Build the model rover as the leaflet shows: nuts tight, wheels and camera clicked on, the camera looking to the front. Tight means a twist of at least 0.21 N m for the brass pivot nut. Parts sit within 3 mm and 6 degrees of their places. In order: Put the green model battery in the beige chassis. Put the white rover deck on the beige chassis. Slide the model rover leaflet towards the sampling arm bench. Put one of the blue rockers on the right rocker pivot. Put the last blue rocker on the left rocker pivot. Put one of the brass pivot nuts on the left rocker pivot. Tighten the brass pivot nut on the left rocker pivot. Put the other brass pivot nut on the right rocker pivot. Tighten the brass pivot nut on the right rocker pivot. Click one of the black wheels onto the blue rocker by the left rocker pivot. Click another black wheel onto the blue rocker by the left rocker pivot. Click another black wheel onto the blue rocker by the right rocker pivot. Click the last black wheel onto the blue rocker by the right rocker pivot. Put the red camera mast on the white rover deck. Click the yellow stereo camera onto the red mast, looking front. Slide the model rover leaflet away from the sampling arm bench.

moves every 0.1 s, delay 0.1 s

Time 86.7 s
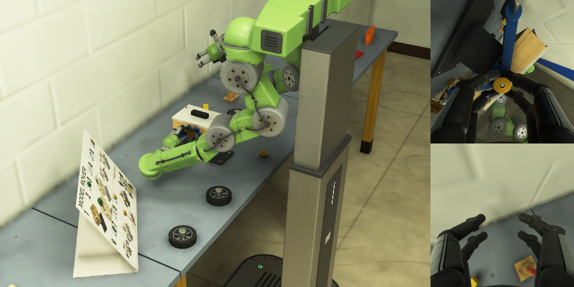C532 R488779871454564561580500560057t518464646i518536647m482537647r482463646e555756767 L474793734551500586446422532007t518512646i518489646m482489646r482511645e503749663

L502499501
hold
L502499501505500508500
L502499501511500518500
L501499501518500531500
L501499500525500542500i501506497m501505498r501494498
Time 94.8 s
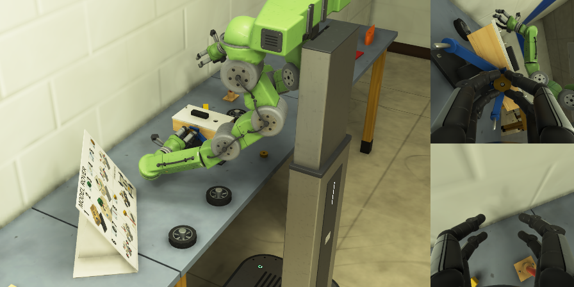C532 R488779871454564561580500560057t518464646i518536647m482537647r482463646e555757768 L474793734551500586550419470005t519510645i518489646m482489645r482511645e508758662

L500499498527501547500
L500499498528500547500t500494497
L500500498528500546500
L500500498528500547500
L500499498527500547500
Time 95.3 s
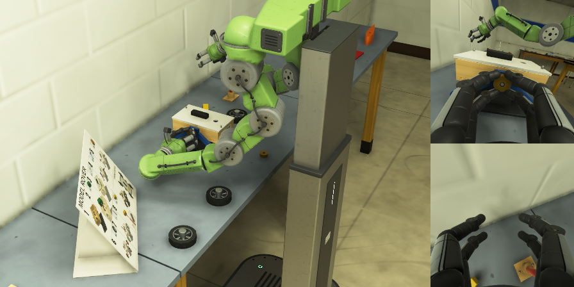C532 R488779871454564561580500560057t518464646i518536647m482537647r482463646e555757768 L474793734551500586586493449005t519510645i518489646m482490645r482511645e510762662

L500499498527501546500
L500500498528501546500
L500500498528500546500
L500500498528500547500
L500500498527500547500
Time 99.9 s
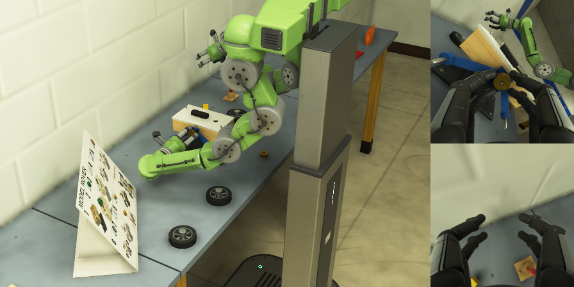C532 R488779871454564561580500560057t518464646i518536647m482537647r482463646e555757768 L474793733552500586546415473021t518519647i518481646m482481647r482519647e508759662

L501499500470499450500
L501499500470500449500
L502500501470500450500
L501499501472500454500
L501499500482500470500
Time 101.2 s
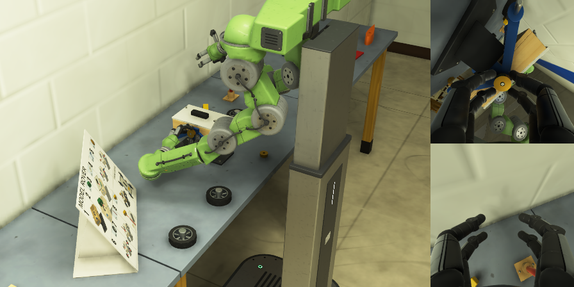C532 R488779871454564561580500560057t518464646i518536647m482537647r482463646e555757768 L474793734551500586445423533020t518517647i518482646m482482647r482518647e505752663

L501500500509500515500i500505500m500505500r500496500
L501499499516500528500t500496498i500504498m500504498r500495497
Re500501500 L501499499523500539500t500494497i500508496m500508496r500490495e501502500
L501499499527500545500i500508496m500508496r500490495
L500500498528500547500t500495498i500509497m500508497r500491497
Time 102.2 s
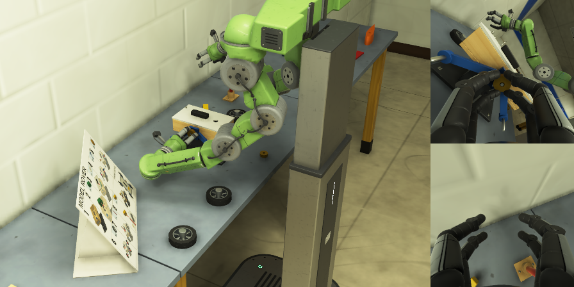C532 R488779871454564561580500560057t518464646i518536647m482537647r482463646e555758768 L474793734552500586563432463004t519509645i518489645m482490645r482510645e509759662

L500499498528500547500
L500499498528500547500
L500499498528500547500
L500500498528500546500
L500499498528501546500
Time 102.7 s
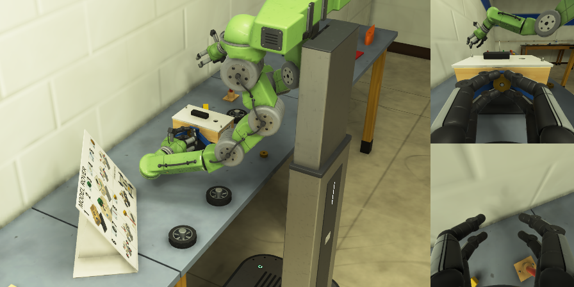C532 R488779871454564561580500560057t518464646i518536647m482537647r482463646e555758768 L474793734551501586585513449004t519509645i518489645m482490645r482510645e511762661

L500499498528501547500
L499499499528500547500
L499499499529500547500t500498499i500506498m500507497r500488496
L499499500529500547500t500499500i500504498m500506498r500487496
L500499499529500547500i500505498m500505498
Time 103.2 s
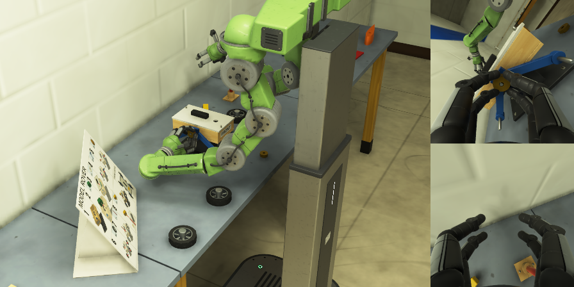C532 R488779871454564561580500560057t518464646i518536647m482537647r482463646e555758768 L474793734552501586530593481003t519509645i518489645m482489645r482511645e512767661

L500499498528500546500t499497499i500506497m500507497r500492497
L500499498528500546500t499496498i500508497m500508496r500491496
L500499498528500547500t499495498i500509496m500509496r500490496
L500499498528500547500
L500499498528500546500
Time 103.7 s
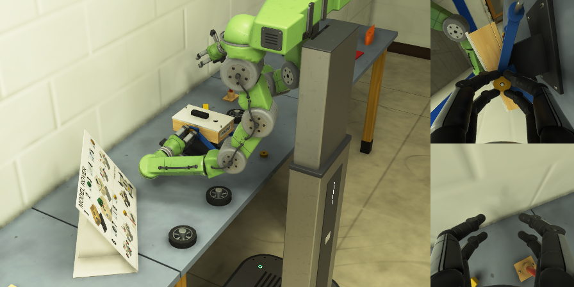C532 R488779871454564561580500560057t518464646i518536647m482537647r482463646e555758768 L474793734552500586457587525003t519509645i518490645m482489645r482511645e512769661

L500499498528500546500
L500499498528500547500
L500499498528500547500
L500499498526500544500
L500499498517500528500
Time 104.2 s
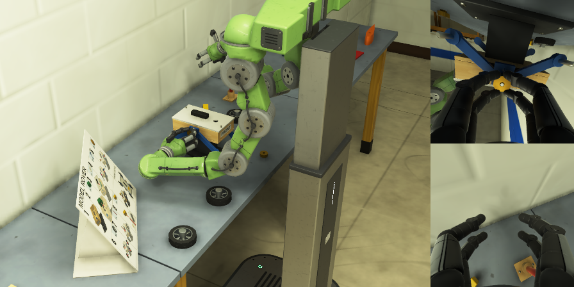C532 R488779871454564561580500560057t518464646i518536647m482537647r482463646e555758768 L474793734551501586414508551003t519509645i518490645m482490645r482510645e513771661

hold
hold
hold
Lt499497498i500507497m500507497r500492497
L500500498499500497500t499502500i500501499m500501499r500498499
L500500497496500493500t499508501i500494501m500495501r500506501
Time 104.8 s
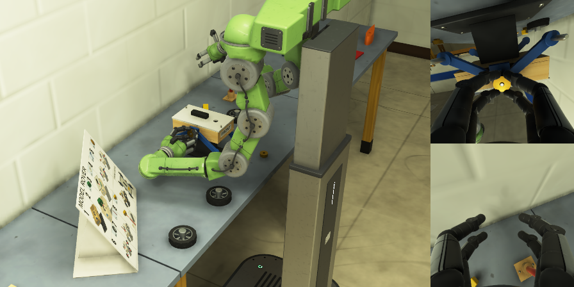C532 R488779871454564561580500560057t518464646i518536647m482537647r482463646e555758768 L474793734551500586416479550003t519509645i518489645m482489645r482510645e513772661

L500499497492500487500t500509502i500492502m500493502r500508502
L500499497484500472500t500509502i500492502m500493501r500508501
L500500497475500458500i500494502r500506501
L500500498471500451500t500501500i500498500m500498500r500502500
L500500499470500449500
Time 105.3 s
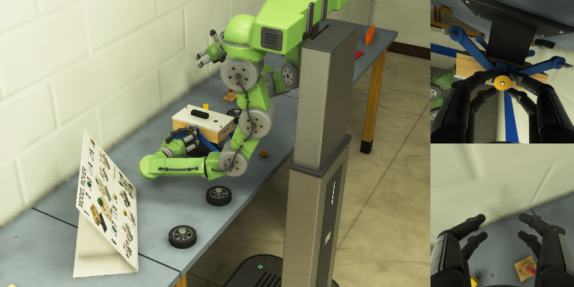C532 R488779871454564561580500560057t518464646i518536647m482537647r482463646e555758768 L474793733551500586422543546023t519520647i518480647m482481647r482519647e513771661

L501500500470500449500
L501499500470500449500i500501500
L501499499470500449500
L501500499470500449500
L501500499470500449500
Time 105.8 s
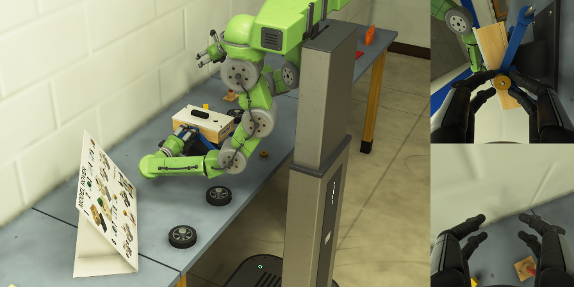C532 R488779871454564561580500560057t518464646i518536647m482537647r482463646e555758768 L474793733551500586485599508021t519519647i518481647m482481647r482519647e513769661

L501499500470500450500
L501499499470500450500
L500500499470500449500
L500500499470500449500
L501500500470500449500
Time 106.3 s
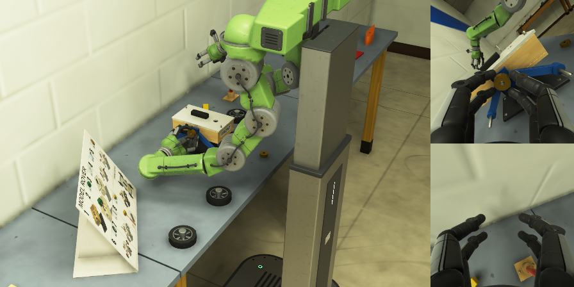C532 R488779871454564561580500560057t518464646i518536647m482537647r482463646e555758768 L474793733551500586567563460021t519519647i518482647m482481647r482519647e512766661

L501499500470500450500
L501499499470499450500
L501499499470499450500
L501500499470500449500
L501500499471500449500
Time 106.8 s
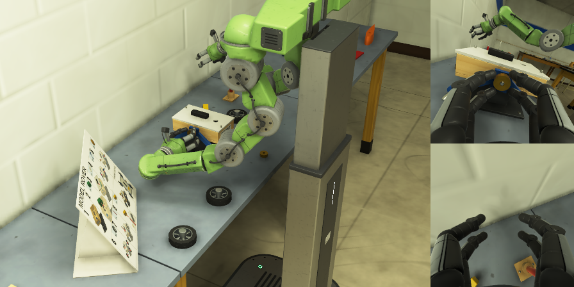C532 R488779871454564561580500560057t518464646i518536647m482537647r482463646e555758768 L474793734551501586580463453021t519519647i518482647m482481647r482519647e510762661

L500499499470500450500
L500499499470500450500
L501499500470500449500
L501500500470499450500
L501499500470500450500
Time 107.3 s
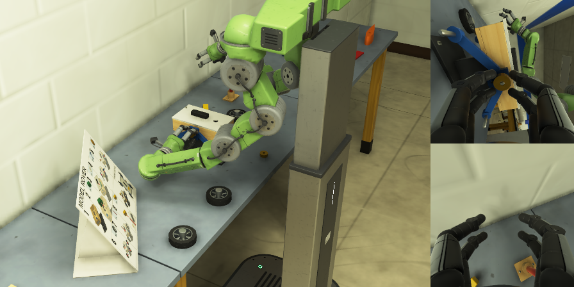C532 R488779871454564561580500560057t518464646i518536647m482537647r482463646e555758768 L474793734551500586511401493021t519519647i518482647m482481647r482519647e508758662

L501500500470500450500
L502500501471500452500
L502499501481500469500
hold
L503498498
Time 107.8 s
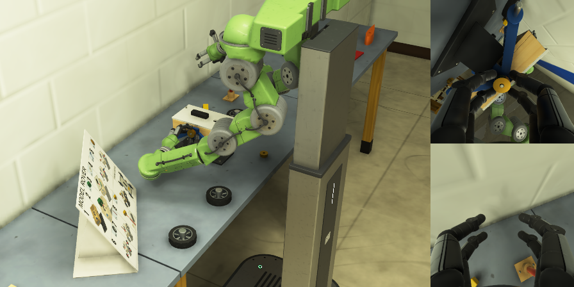C532 R488779871454564561580500560057t518464646i518536647m482537647r482463646e555758768 L474793735551500586443425534020t519519647i518482646m482481647r482519647e505753663

Li500499500
Lt500497500i500502500m500503500r500497500
L503499498501500501500t500495500i500505500m500505500r500495500
L503499498502500503500m500505500r500495500
L503498499505501508500t500495500i500505500m500506500r500495500
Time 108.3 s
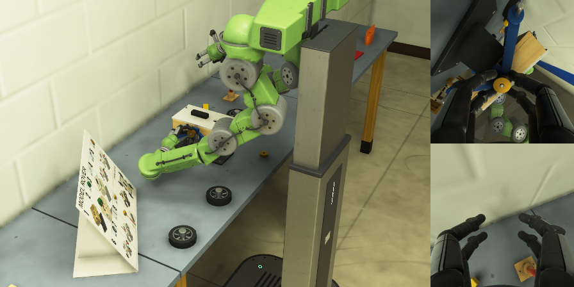C532 R488779871454564561580500560057t518464646i518536647m482537647r482463646e555758768 L474794734551501586444424534016t519515647i518484647m482483647r482517647e506753663

L503498499510501515500t500499500i500503499m500503499r500497499
L502498499517501528500t500496499i500508497m500507497r500492497
L501499499524500539500t500494497i500512495m500511495r500488495
L501499500527500544500t500493496i500512495m500511495r500489495
L501499499527500545500t499492497i500512495m500511496r500490496
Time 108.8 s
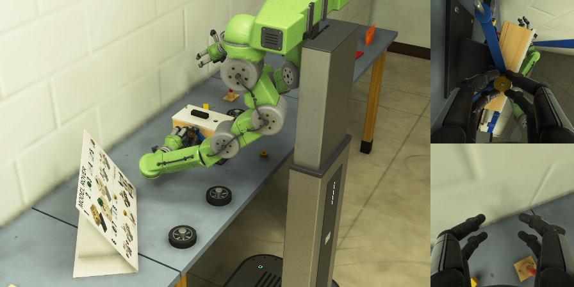C532 R488779871454564561580500560057t518464646i518536647m482537647r482463646e555758768 L474793734551500586484402510006t519511646i518489645m482490645r482511645e507755662

L500499499527500545500r500491497
L500499499527500545500t499494498
L500499499527500545500i500511496r500489496
L500499499527500545500
L500499499527500545500
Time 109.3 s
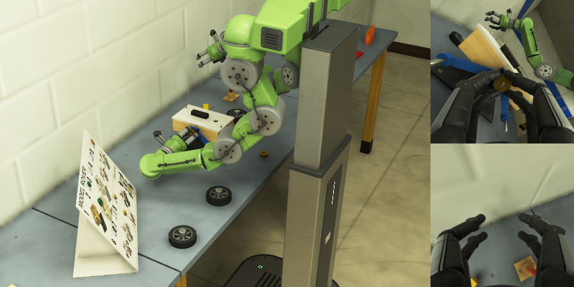C532 R488779871454564561580500560057t518464646i518536647m482537647r482463646e555758768 L474793735551500586565434462004t519509645i518489645m482490645r482510645e510761662

L500499499527500545500
L501499499527500546500i500510496m500508497r500491496
L501499499527500546500t499496498i500509496m500505498r500492497
L501499499527501545500i500508497r500493497
L501499498527501545500t499495498i500509497m500507497r500492497
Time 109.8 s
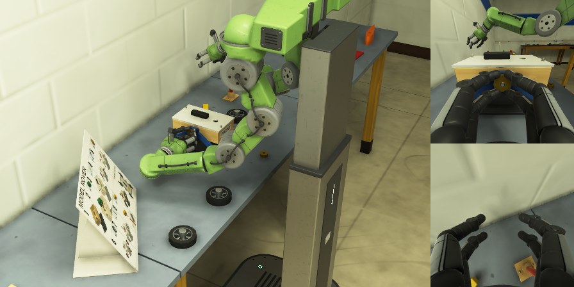C532 R488779871454564561580500560057t518464646i518536647m482537647r482463646e555758768 L474793735551500586585513450004t519510645i518489646m482491645r482510645e511764661

L501499498527500545500t499494498i500511496m500509496r500490496
L501499499527500546500t499494498i500512495m500511496r500486495
L500499500527500546500t499495498i500511495m500511496r500485495
L500499501527500543500t499498499i500508497m500508497r500486496
L501499500521500533500t499497499i500509497m500508497r500483494
